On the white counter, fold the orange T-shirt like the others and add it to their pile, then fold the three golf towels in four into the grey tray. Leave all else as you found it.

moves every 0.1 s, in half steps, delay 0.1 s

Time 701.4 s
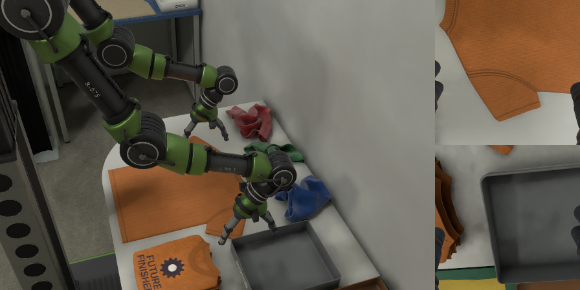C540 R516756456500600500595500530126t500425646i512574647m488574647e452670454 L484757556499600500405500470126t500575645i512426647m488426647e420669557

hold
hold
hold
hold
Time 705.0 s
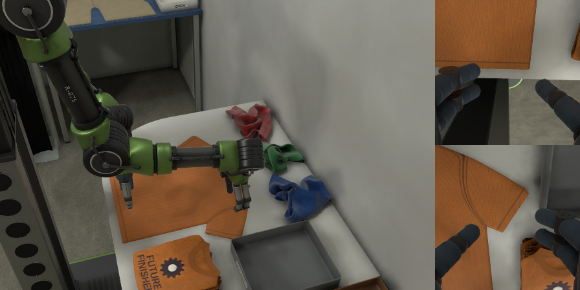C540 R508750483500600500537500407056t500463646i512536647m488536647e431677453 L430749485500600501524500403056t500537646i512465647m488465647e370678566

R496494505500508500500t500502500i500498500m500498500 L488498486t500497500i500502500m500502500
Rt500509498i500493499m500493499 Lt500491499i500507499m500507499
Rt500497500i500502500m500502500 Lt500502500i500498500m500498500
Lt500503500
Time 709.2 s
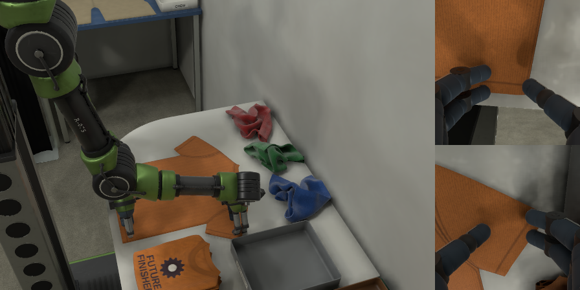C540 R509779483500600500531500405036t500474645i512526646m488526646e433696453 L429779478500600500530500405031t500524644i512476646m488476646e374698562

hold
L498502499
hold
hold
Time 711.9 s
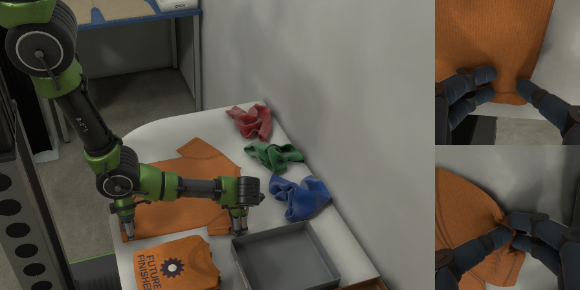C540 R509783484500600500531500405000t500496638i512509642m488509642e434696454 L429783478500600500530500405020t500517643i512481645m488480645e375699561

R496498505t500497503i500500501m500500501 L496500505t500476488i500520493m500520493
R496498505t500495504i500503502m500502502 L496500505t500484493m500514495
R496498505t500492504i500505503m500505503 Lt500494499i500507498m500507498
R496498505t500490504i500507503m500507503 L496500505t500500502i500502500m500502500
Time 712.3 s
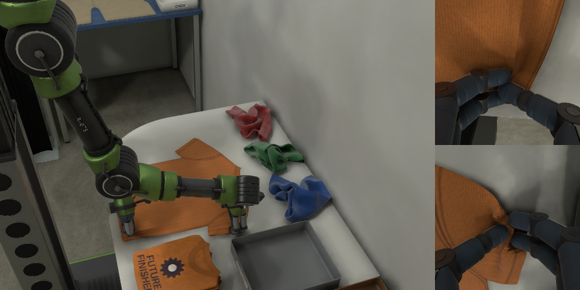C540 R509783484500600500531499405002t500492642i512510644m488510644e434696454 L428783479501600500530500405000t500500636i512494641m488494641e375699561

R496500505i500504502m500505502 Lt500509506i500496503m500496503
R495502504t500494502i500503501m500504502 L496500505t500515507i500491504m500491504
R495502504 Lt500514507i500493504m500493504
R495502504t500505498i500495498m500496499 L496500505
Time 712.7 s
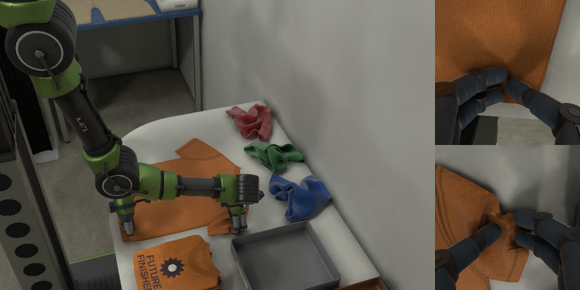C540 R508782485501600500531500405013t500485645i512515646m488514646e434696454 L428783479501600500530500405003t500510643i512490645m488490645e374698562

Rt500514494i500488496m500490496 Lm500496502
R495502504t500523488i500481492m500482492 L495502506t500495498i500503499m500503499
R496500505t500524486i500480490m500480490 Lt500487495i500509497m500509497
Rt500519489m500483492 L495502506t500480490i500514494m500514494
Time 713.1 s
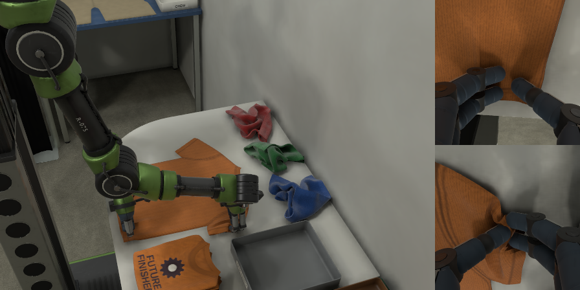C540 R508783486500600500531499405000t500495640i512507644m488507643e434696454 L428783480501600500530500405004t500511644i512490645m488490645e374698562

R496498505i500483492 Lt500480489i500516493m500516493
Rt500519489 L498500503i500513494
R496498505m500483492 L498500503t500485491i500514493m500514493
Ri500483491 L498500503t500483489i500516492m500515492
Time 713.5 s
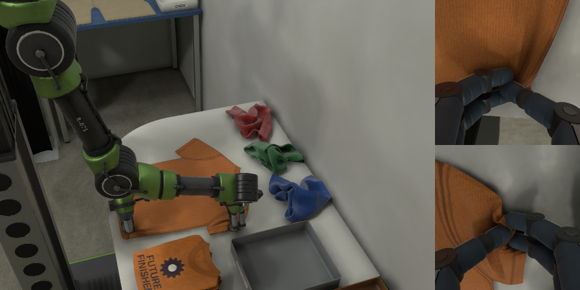C540 R508782486500600500531499405000t500495640i512506644m488507643e434696454 L428783481501600500530500405000t500501640i512497643m488497643e373698563

R498500503t500520488 L498500503m500516492
R498500503 Lt500483489
Li500516492
Lt500482489
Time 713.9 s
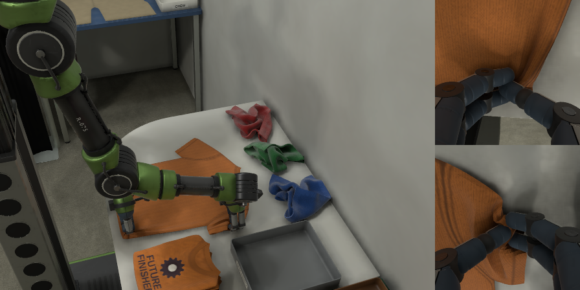C540 R508783487500600500531499405000t500495641i512506644m488507644e433696454 L427783481501600500530500405000t500500640i512498643m488497643e373698563

hold
Li500516491m500516491
Lm500517491
R499494502 L497496500t500482488
R498488503 L496492502
R496480505 L498488503
R495474506 L496484505
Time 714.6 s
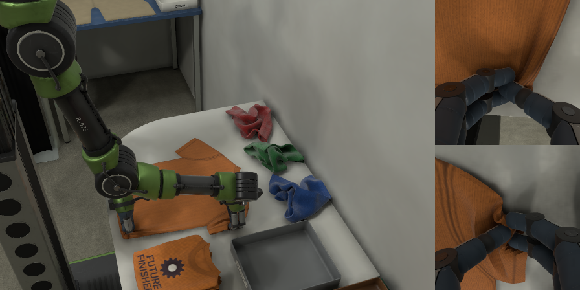C540 R508782487500600500531500405000t500495641i512506644m488507644e433696454 L427782481501600500530500405000t500500640i512499643m488497643e373698564

R494470508 L496482505
R495468509 L496480505
R495468509 L498482503
R497470508 L498482503
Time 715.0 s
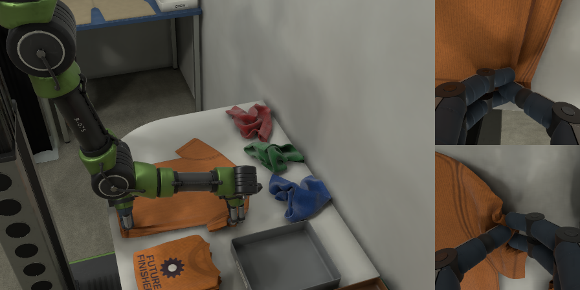C540 R507777489500600500531499405000t500495641i512506644m488507644e431697454 L427779482501600500530500405000t500500640i512499643m488498643e372698565

R496478505
R498486503 L497492500
hold
hold
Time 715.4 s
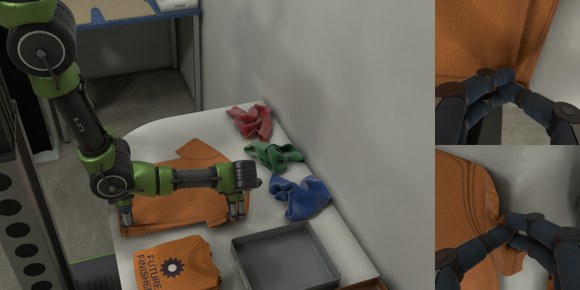C540 R507774489500600500531499405000t500495641i512506644m488507644e430697454 L427777482501600500530500405000t500500640i512499643m488498643e371698565

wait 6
R497496500
R498492503 L499496502
R495486509 L499494502
R493478512 L498492503
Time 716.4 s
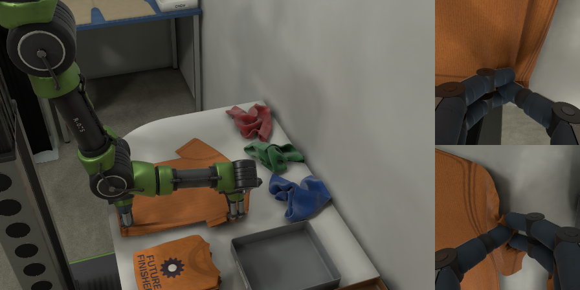C540 R507773490500600500531499405000t500495641i512506644m488507644e430697454 L427777482501600500530500405000t500500640i512499643m488498643e371698565

R491472518 L496490505
R491468521 L495488506
R490464525 L495488506
R490462530 L494486508
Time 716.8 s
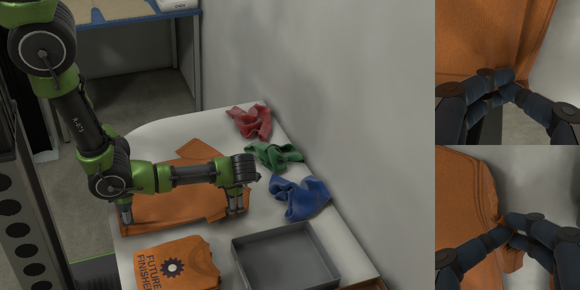C540 R506769492500600500531499405000t500495641i512506644m488507644e429697454 L427776483501600500530500405000t500500640i512499643m488498643e371698566

R487464533 L495486509
R486468535 L495486509
R485472536 L495488509
R485476539 L494488511
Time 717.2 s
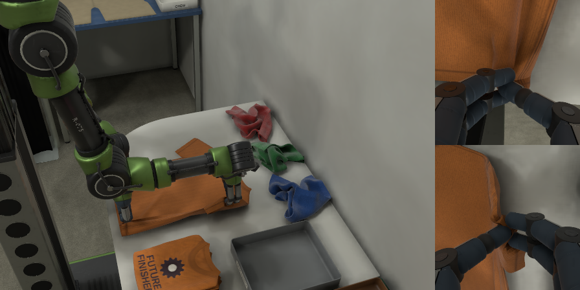C540 R504764497500600499531499405000t500495641i512506644m488507644e428697455 L426774484501600500530500405000t500500640i512499643m488498643e370698568

R484478541 L493488512
R484480543 L493488512
R484482543502502501500 L493490515
R483486545 L493492515
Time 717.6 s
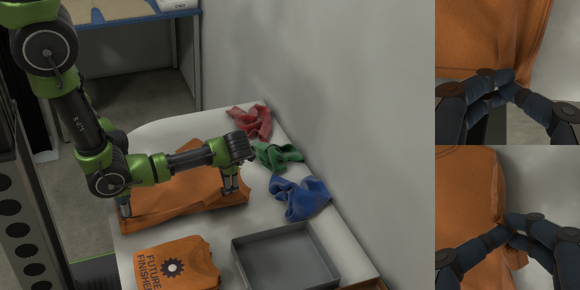C540 R502760504500600499531499405000t500495641i512506644m488507644e427697456 L426772486501600500530500405000t500500640i512499643m488498643e368697569

R483490545 L492494517
R482496547 L491496518
R482502549 L489502524
R480508553 L489504527
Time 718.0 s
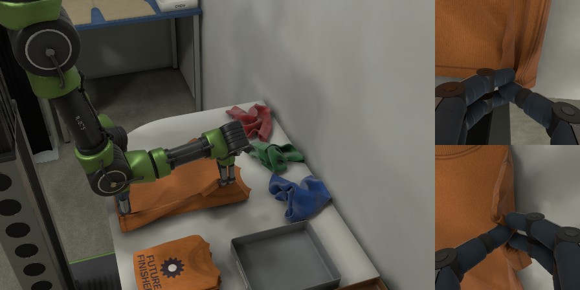C540 R500758512500600500530500405000t500495641i512506644m488507644e427697457 L425771489501600500530500405000t500500640i512499643m488498643e366697571

R480516555 L488506531
R479522554 L487508533
R480524553 L487510533
R481526551 L488512531
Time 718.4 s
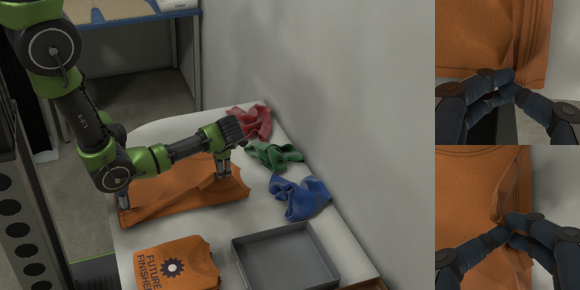C540 R497761521500600500530500405000t500495641i512506644m488507644e428697460 L423772494501600500530500405000t500500640i512499643m488498643e363695574

R482528549 L488512529
R482532547501500498500 L489514527
R483536545 L489516524
R483538542 L490520523
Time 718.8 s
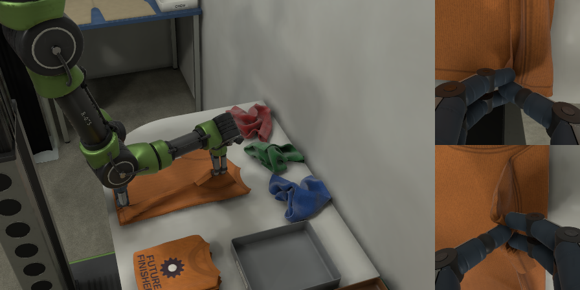C540 R494765528500600500530500405000t500495641i512506644m488507644e430696463 L422773498501600500530500405000t500500640i512499643m488498643e359694576

R485540539 L491520521
R486540535 L491520518
R489538527 L493518515
R490532523 L494516511
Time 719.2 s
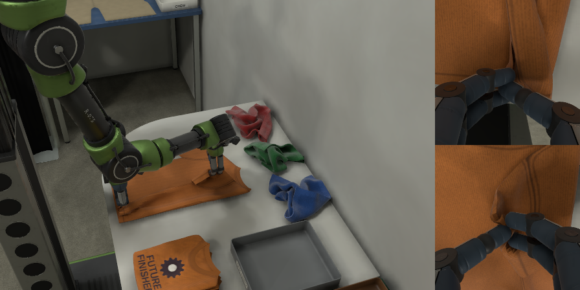C540 R492772536500600500530500405000t500495641i512506644m488507644e432695466 L420777503501600500530500405000t500500640i512499643m488498643e357693577

R492524517 L497512508
R494516511 L496508505
hold
L497502500
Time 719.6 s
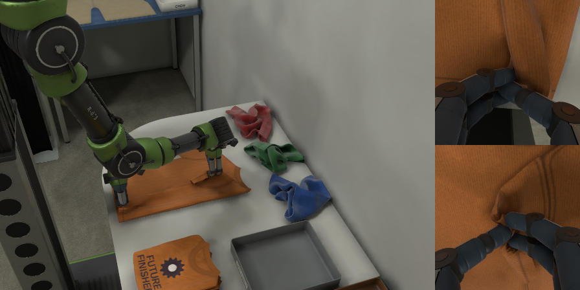C540 R491777539500600500530500405000t500495641i512506644m488507644e434694469 L420779504501600500530500405000t500500640i512499643m488498643e356693578

hold
R498500499
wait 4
L500498497
hold
hold
L500500497
R500496497 L500498497
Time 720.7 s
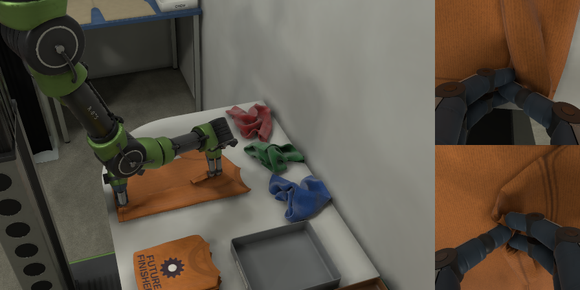C540 R491778540500600500530500405000t500495641i512506644m488507644e434694469 L420779505501600500530500405000t500500640i512499643m488498643e356693578

R500490493 L500496493
R503486487 L501492488
R503482482 L504490485
R506484479 L503490482
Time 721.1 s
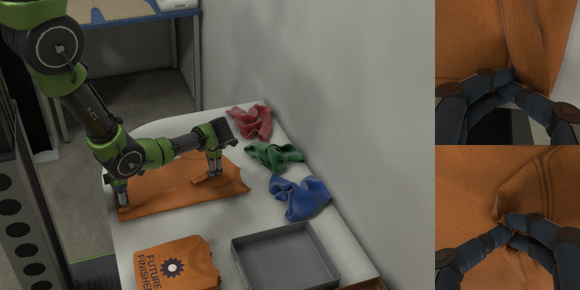C540 R491776538500600500530500405000t500495641i512506644m488507644e434695468 L420779503501600500530500405000t500500640i512499643m488498643e357693577

R504490478 L503494482
R504498478 L505498481
R504504478 L505504481
R505508481 L506506482
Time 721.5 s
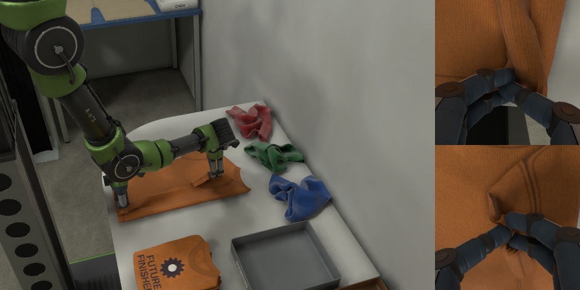C540 R492775535500600500530500405000t500495641i512506644m488507644e432695466 L421778501501600500530500405000t500500640i512499643m488498643e359694577

R505512484 L504508485
R504510488 L501506488
hold
R500502497
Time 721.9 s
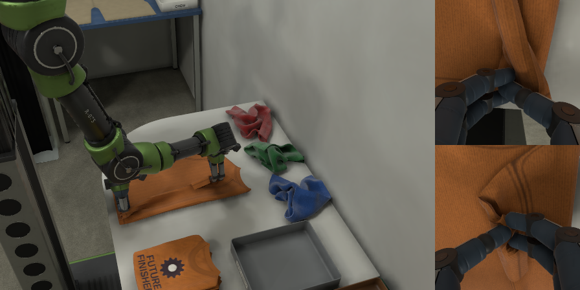C540 R493777533500600500530500405000t500495641i512506644m488507644e432695465 L422779499501600500530500405000t500500640i512499643m488498643e361695575

hold
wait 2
R499492494 L500498497
R503484490 L501494496
R506470479 L502490491
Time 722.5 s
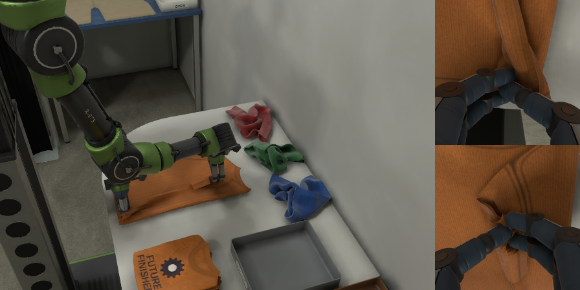C540 R493777532500600500530500405000t500495641i512506644m488507644e432695465 L422779498501600500530500405000t500500640i512499643m488498643e361695575

R508458470 L501486488
R509448462 L502484484
R512446459 L505484481
R514448455 L506484479
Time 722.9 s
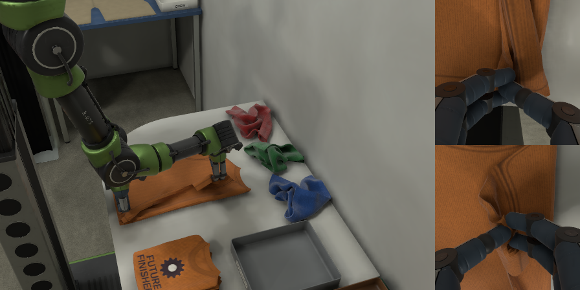C540 R494771528500600500530500405000t500495641i512506644m488507644e430696463 L422777497501600500530500405000t500500640i512499643m488498643e362695575

R514456453 L505486476
R515466451 L505488476
R515476451 L505492476
R515486448 L505496476
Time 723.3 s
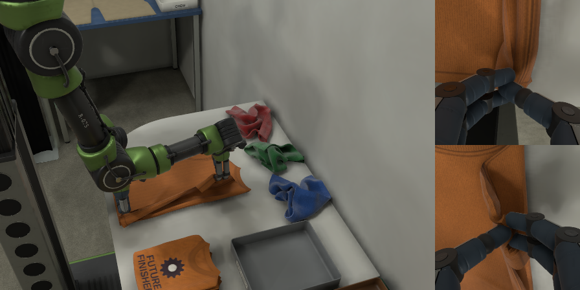C540 R497763521500600500530500405000t500495641i512506644m488507644e428697460 L424775493501600500530500405000t500500640i512499643m488498643e364696573

R515494448 L507498475
R516498447 L508500473
R516500447 L509500472
R517502445 L508500470
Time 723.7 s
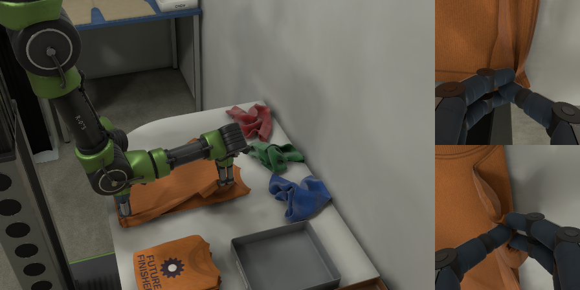C540 R499762513500600500530500405000t500495641i512506644m488507644e427697457 L425775489501600500530500405000t500500640i512499643m488498643e367697571

R517504445 L508502470
R516506447 L508502470
R515508451 L508504473
R510508460 L507502478
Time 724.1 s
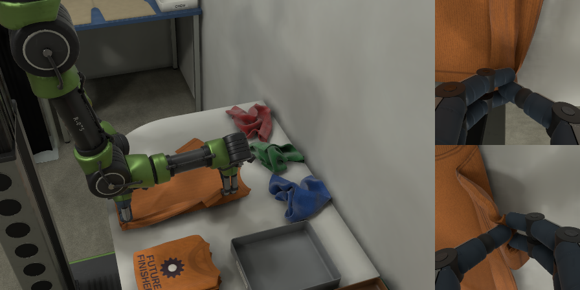C540 R502763503500600501530500405000t500495641i512506644m488507644e427697456 L426775484501600500530500405000t500500640i512499643m488498643e370698567

R508506470 L504504485
hold
R500502493
hold
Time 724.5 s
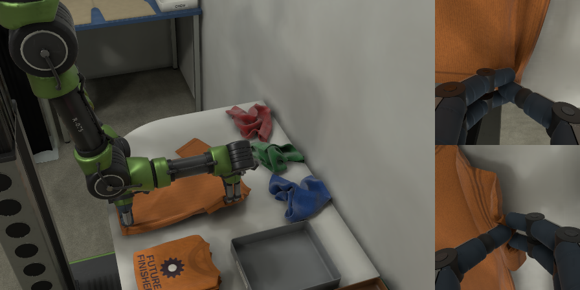C540 R504764498500600500530500405000t500495641i512506644m488507644e427697455 L428776481501600500530500405000t500500640i512499643m488498643e372698565

hold
hold
L498498499
hold
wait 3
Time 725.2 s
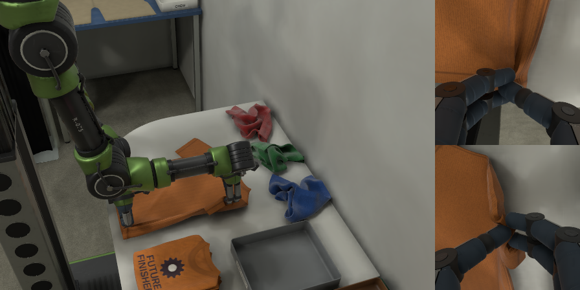C540 R504764497500600500530500405000t500495641i512506644m488507644e428697455 L428775481501600500530500405000t500500640i512499643m488498643e372698565

hold
R498498503 L498500503
R495498509 L496500505
R491498518 L494498511
R489498527 L493498515
R486498535 L491498521
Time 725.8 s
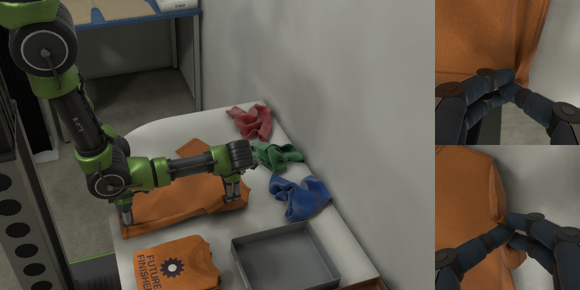C540 R504764499500600500530500405000t500495641i512506644m488507644e428697455 L427775482501600500530500405000t500500640i512499643m488498643e371698565

R485498542 L490498523
R482498547 L489498524
R482500549 L489500524
R481502551 L488500526
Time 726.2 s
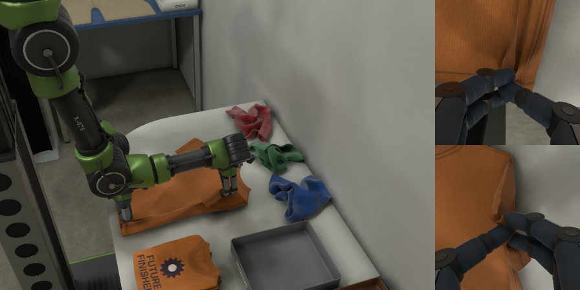C540 R502764505500600500530500405000t500495641i512506644m488507644e427697456 L426775485501600500530500405000t500500640i512499643m488498643e369697568

R481506551 L489502527
R480512553 L489504527
R480520553 L490506525
R480524553 L490508525
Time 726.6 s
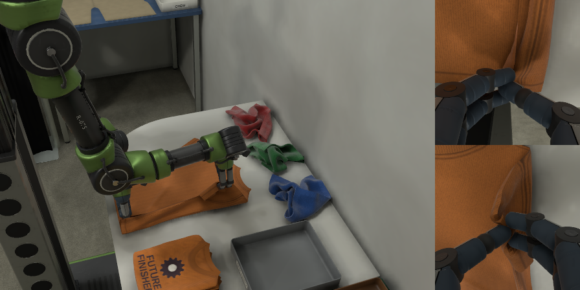C540 R499765515500600500530500405000t500495641i512506644m488507644e428697458 L425776490501600500530500405000t500500640i512499643m488498643e366697571

R482526549 L490508523
R482528547 L490508523
R484530543 L490510523
R484532541 L491510521
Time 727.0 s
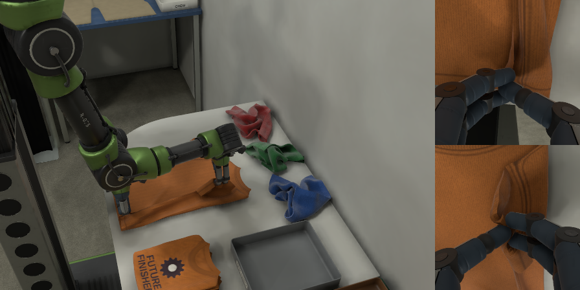C540 R496769522500600500530500405000t500495641i512506644m488507644e430697461 L423777494501600500530500405000t500500640i512499643m488498643e364696573

R486534537 L491512518
R486534535 L492512517
R488530529 L495512514
R490526520 L495508509
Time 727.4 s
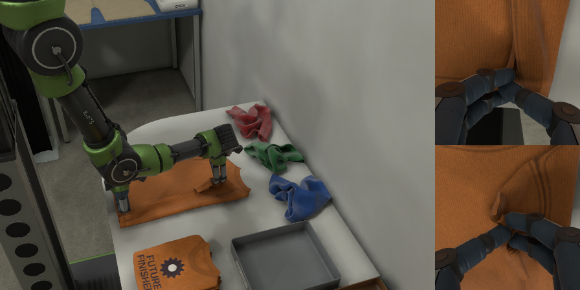C540 R494776530500600500530500405000t500495641i512506644m488507644e432696464 L422779497501600500530500405000t500500640i512499643m488498643e362695575

R495518514 L495506506
R497510508
hold
hold
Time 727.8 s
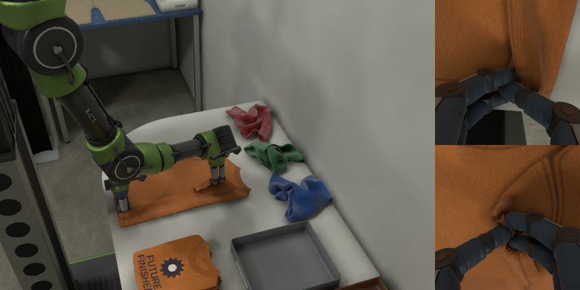C540 R493779532500600500530500405000t500495641i512506644m488507644e433695466 L422780499501600500530500405000t500500640i512499643m488498643e361695575

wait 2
R497498500t500519489i500483492 L499500502
R498498503t500518490i500484492m500484493 L498500503t500489494i500509495m500510495
R496500505t500512494i500489495m500489495 L498500506t500503501i500498500m500498500
R495500506t500499501i500501500m500500501 L498500506t500513505i500489503m500490503
R495500506t500490504i500508502m500508502 L497498508t500516505i500487503m500488503
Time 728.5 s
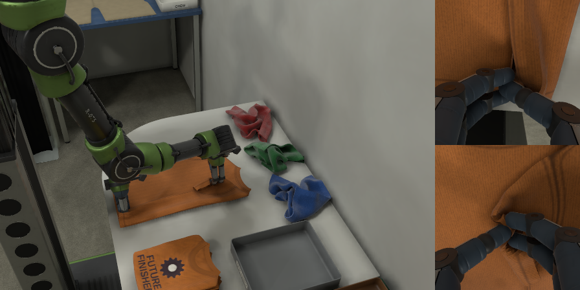C540 R493779533500600500530500405000t500495641i512506644m488507644e433695466 L422780499501600500530500405000t500501640i512497644m488497644e360695575

R497498508t500487505i500511503m500510503 L495498506t500512504i500491502m500491502
R498498506t500486504i500511502m500511502 L495500506t500509502i500492501m500492501
R496498505t500493501i500506501m500506501 L495500506
R496500505t500495500i500505500m500505500 L495500506t500506500i500494500m500494500
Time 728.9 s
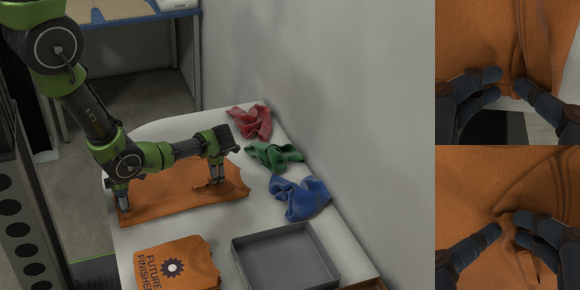C540 R493779534500600500530500405016t500483646i512516647m488516647e433695467 L421780500501600500530500405013t500516645i512486646m488486646e359694576

R496500505 L496498505t500504500
R495500506t500496500i500504500m500504500 L496500505t500505500i500494500m500495500
R495500506i500504500m500504500 L498500506t500504500m500496500
R495498506t500496500i500505500m500505500 L497500508t500505500i500495500m500495500
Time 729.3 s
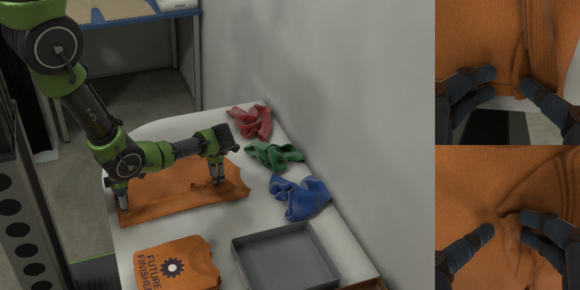C540 R492779535500600500530500405026t500478646i512521647m488521647e434695467 L421780502501600500530500405025t500522645i512480646m488480646e359694576

R496498505t500497500
R498498503 L496498505
hold
L497500500
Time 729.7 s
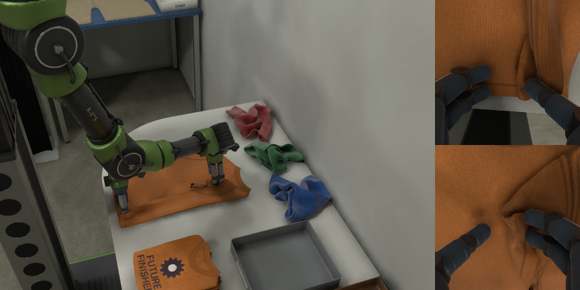C540 R492779536500600500530500405034t500474646i512525647m488525647e434695467 L421780503501600500530500405034t500526646i512475646m488475646e358694577

hold
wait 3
R499500502
R498500503
R495500506
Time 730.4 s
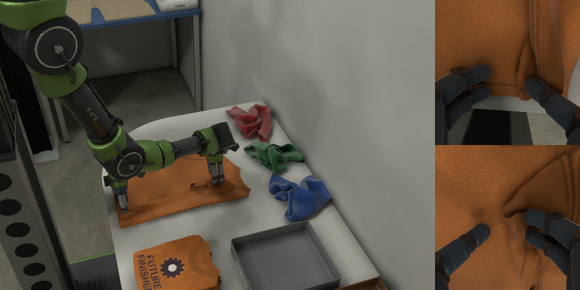C540 R492779536500600500530500405035t500474646i512526647m488526647e434695468 L420780503501600500530500405035t500527646i512475646m488475646e358694577

R494500511
R492500517
R491500521 L499500502
R490500525
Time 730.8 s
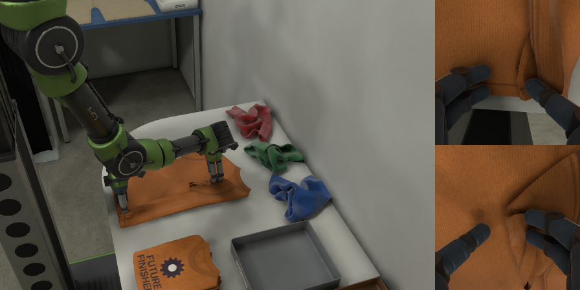C540 R491779538500600500530500405035t500474646i512526647m488526647e434694468 L420780503501600500530500405035t500527646i512475646m488475646e358694577

R489500527 L498500503
R488500529 L496500505
R488500531 L495500506
R487502533 L494500511
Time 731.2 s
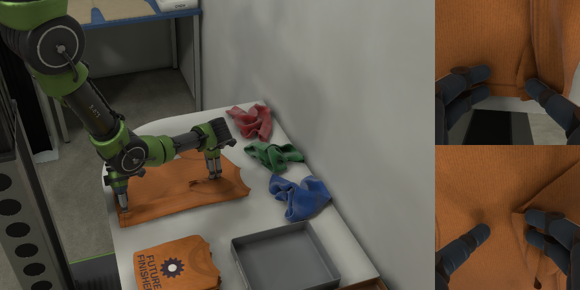C540 R490780543500600500530500405035t500474646i512526647m488526647e435694471 L420780504501600500530500405035t500527646i512475646m488475646e357694577

R487502533 L493500512
R487500530 L493500515
R487500530 L493500515
R489498527 L493498520
